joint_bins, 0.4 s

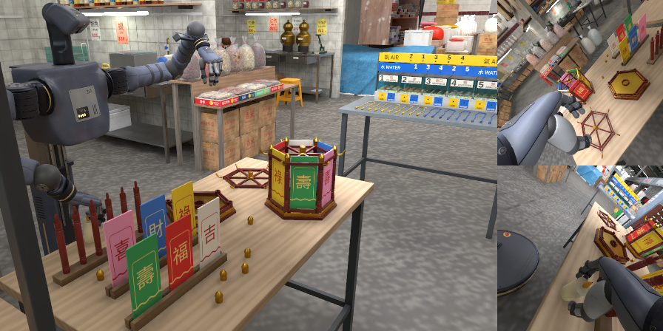R joints 84 87 -117 123 105 -36 -58, 338 -285 55, 0 0 -100, 26 96 0, 46, tips 15 17 124, 24 77 125, 6 78 125, -10 40 66, -21 39 60. L joints 93 78 -55 111 101 -88 7, 448 338 413, 0 0 -100, -87 50 0, 40, tips 15 -19 125, 24 -75 126, 6 -74 125, -10 -40 66, -22 -39 59. Torso joints 730. Base. Camera 1222 -1136 652, -36 87 -34, 93 38 -1

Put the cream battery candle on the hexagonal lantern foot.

128 127 128 128 127 128 130 107 128 132 128 128 125 128 128 124 128 128 128 128 128 128 128 128 128 128 128 128 128 128 106 128 128 128 128 128 128 128 128 128 128 128 128 128 128 128 128 128 128 128
